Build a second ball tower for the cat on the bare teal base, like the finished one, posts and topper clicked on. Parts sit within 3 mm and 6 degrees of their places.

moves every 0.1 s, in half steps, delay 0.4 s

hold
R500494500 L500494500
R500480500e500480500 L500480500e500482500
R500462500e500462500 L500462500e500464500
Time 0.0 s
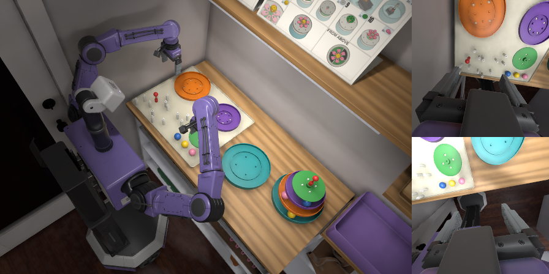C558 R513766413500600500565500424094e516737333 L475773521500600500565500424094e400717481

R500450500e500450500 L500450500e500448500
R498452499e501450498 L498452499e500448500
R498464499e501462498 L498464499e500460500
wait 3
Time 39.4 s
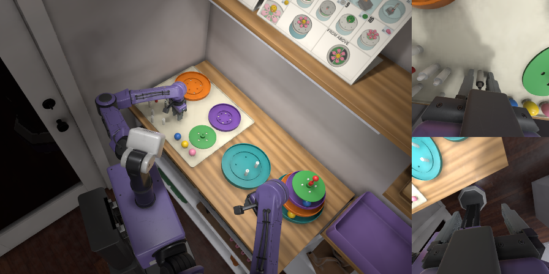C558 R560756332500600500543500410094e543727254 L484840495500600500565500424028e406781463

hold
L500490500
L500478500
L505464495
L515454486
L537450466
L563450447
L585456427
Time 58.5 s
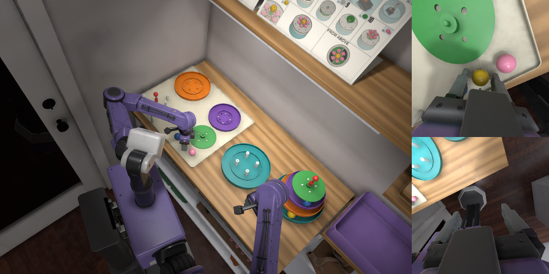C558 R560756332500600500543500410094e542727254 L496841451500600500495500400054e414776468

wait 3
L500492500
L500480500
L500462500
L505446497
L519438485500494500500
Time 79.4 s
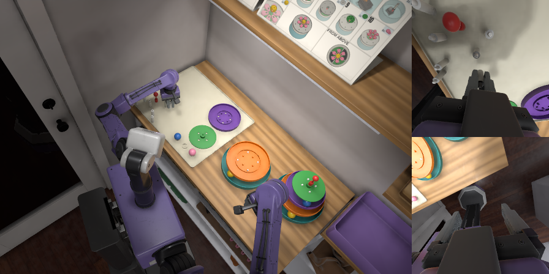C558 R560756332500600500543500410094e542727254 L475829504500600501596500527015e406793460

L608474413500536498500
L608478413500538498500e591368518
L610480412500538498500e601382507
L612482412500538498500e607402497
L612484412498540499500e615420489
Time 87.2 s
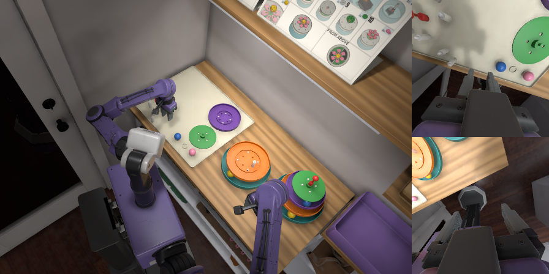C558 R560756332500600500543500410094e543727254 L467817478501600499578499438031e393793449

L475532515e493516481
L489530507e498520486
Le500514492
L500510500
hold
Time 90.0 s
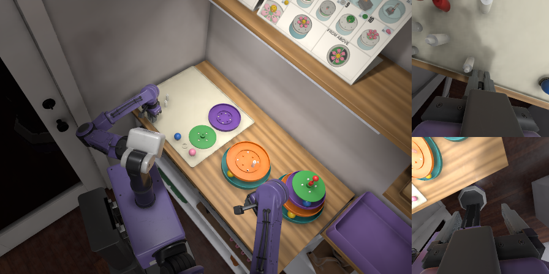C558 R560756332500600500543500410094e542727254 L451840487500600500580500439015e387802436

L600444456500504498500e537448571
L615454450500506498500e553450579
L622462446500506498500e566448582
L624468445500506500500
L626472445500506498500
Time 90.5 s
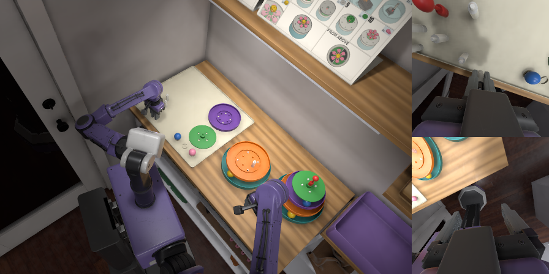C558 R560756332500600500543500410094e543727254 L460828484499600500579501439015e389791446

L626474445500506498500
L626478445500506498500
L628480445500506498500
L628482445500508498500
L628484445500508498500
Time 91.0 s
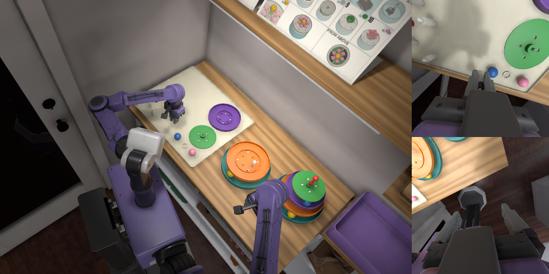C558 R560756332500600500543500410094e543727254 L484820473499600500577501436015e403780461

L628486445500508498500
L628488445499506496500
L630490444501506496500
L631490446501506496500e633462478
L631492446501506498500e632472468
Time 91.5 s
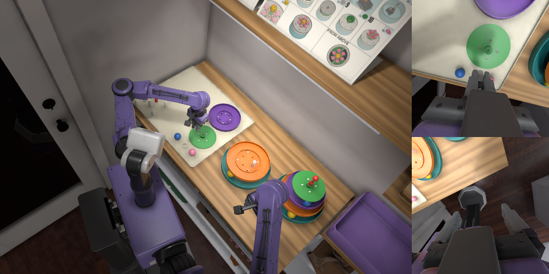C558 R560756332500600500543500410094e543727254 L512816461499600500573501432015e429763472

L631492446500506498500e630482459
L629496446500506498500e627488449
L629498446500506498500e620500443
L625500447501506496500
L620502451501506496500
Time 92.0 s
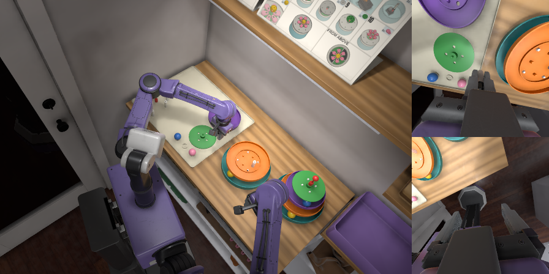C558 R560756332500600500543500410094e543727254 L540814448499600500570501429015e459752470

L603506459
L585510468
L561514478501502498500
L542516487
L524520496
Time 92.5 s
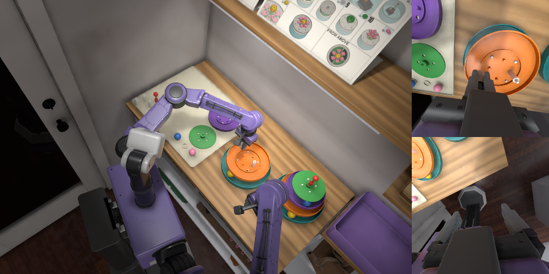C558 R560756332500600500543500410094e543727254 L570814435499600500566501425015e491752453

L510522499e509520496
L502518501
L500512502
hold
hold
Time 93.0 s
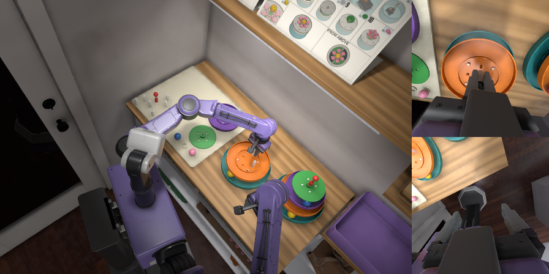C558 R560756332500600500543500410094e543727254 L580817431500600500566500424015e498754446

hold
L500508502
L499516502
L499520502
L500518502
L500518500
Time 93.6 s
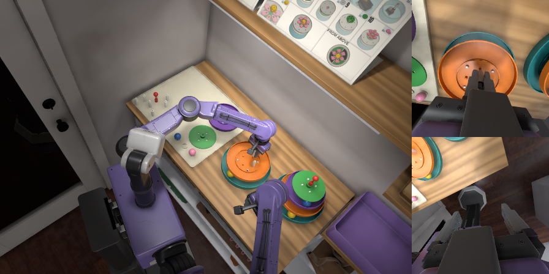C558 R560756332500600500543500410094e542728254 L581820431500600500565500424015e499757446

L500518500
L500520500
L500520500
L500524500
L500530500
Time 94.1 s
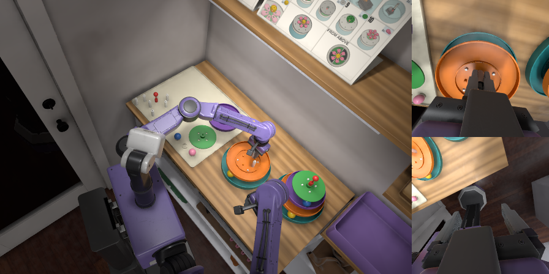C558 R560756332500600500543500410094e542728254 L581823431500600500565500424015e499758446

L500530502
hold
hold
hold
L500516502
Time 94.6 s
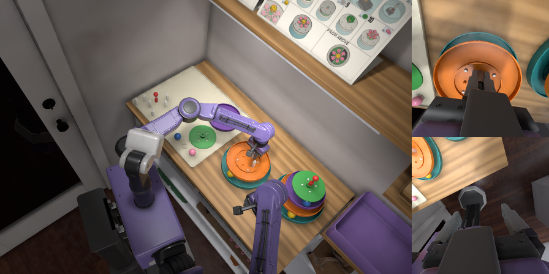C558 R559756332500600500543500410094e543727254 L581825431501600500566500425015e499759446

L500502502499500502513
L500500502
L502492500
hold
L497492497
L500476500
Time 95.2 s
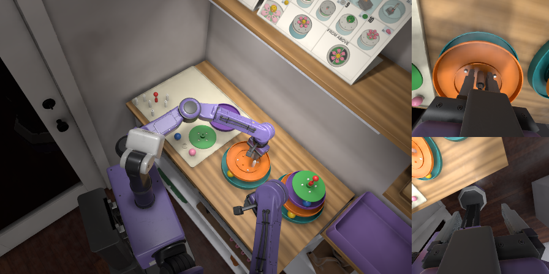C558 R560756332500600500543500410094e542728254 L581826431499600500566500425028e499759446

L500458502e493488504
L499442504
L489438507
L468440521
L444446539500500500503
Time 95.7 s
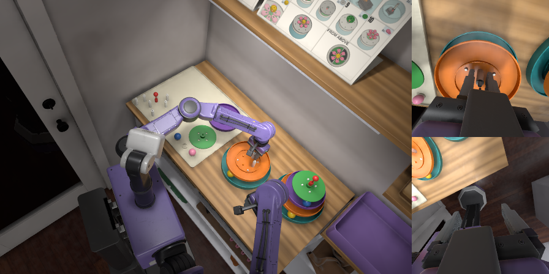C558 R560756332500600500543500410094e542728254 L581823431500600500566500424028e499758446

L418458560500500500500e420474568
L401470575e401480575
L391480582e391492575
L387488583e387498568
L384496581e385508560
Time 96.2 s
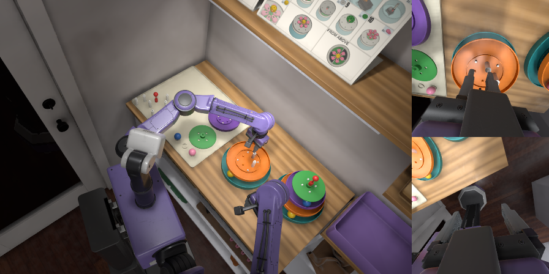C558 R560756332500600500543500410094e543727254 L575810435500600500566500425031e494752450

L384500581e383514551
L385504583e383524542
L385506583
L385510583
L385512583
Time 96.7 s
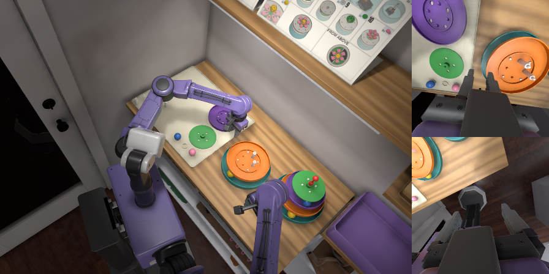C558 R560756332500600500543500410094e543727254 L549806454501600500566500424031e465750467

L387514583
L387516583
L387516583
L385520583
L385522581
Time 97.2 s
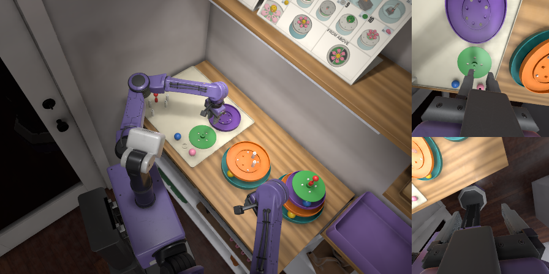C558 R560756332500600500543500410094e543727254 L524808473501600500565499424031e440757473

L386524581
L386526581
L389528582
L391532582
L394534579e449536470
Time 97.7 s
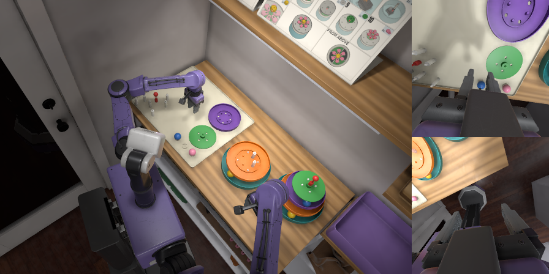C558 R560756332500600500543500410094e543727254 L502811489501600500565499424031e422766471

L404538568e458526474
L418538558
L437538545
L457536532
L475534517
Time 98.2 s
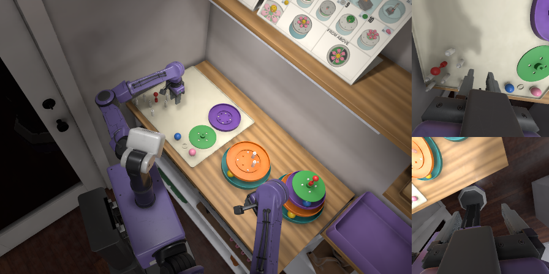C558 R560756332500600500543500410094e543727254 L478818506501600499565499424031e408777465

L490530509
L497520503
hold
hold
hold
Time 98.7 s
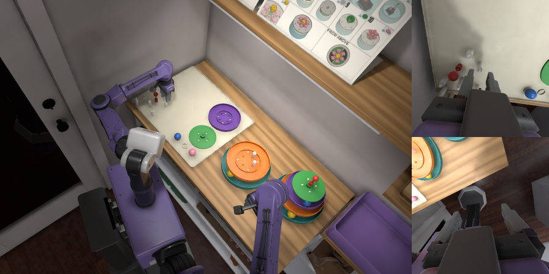C558 R560756332500600500543500410094e543727254 L467827514500600500565500424031e403781461

L500518500
L500536500
L500552500
L500554500
L500546500
L500534500
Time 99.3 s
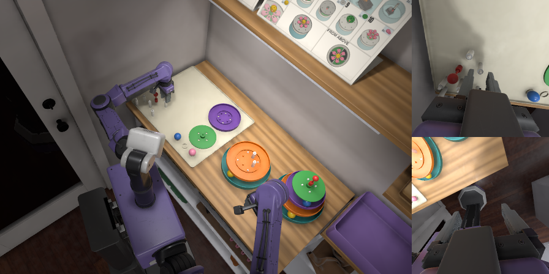C558 R560756332500600500543500410094e543727254 L467829514500600500566500424031e403781461

L500518500
hold
hold
L500500498500500500469
hold
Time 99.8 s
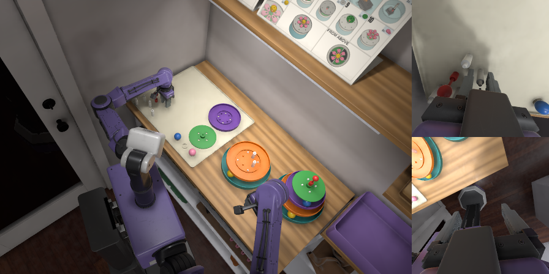C558 R560756332500600500543500410094e543727254 L467839514500600500565500424031e403782461

L500500500
hold
hold
hold
L500490500
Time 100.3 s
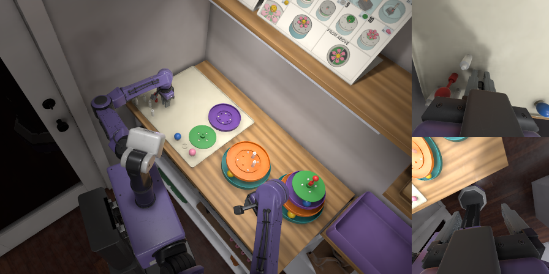C558 R560756332500600500543500410094e543727254 L467840514500600500565500424015e402782460

L500478498
L505462495
L513448486
L535438468
L556436446
L579442428
L590448417
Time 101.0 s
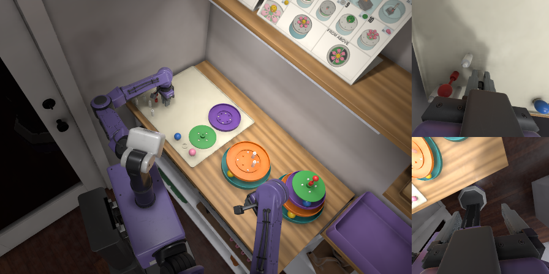C558 R560756332500600500543500410094e543727254 L467837514500600500566500424015e402782460

L595456412
L597464409
L598468407
L598472407
L600474406
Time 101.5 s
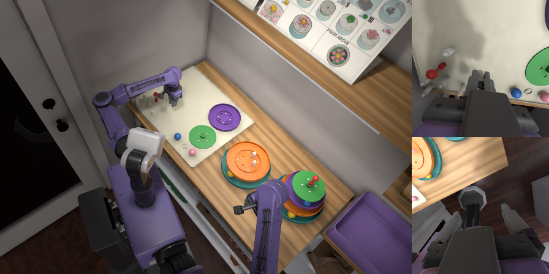C558 R560756332500600500543500410094e543727254 L480824503500600500565500424015e406778463

L600476406
L600478406
L600482406
L600484408
L602486406
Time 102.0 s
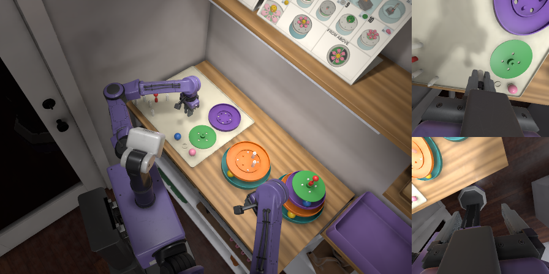C558 R560756332500600500543500410094e543727254 L501817482499600500565501424015e419769470

L602486408
L602488406e613458483
L602490408e613464475
L602494406e615470466
L604498405e615476458
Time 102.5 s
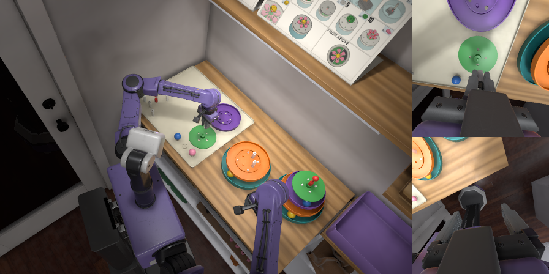C558 R560756332500600500543500410094e543727254 L523813462499600500565501424015e440757473

L602500406e613482450
L599504411e608492446
L592508417e599496442
L581514428e583504446
L566518442e565510455
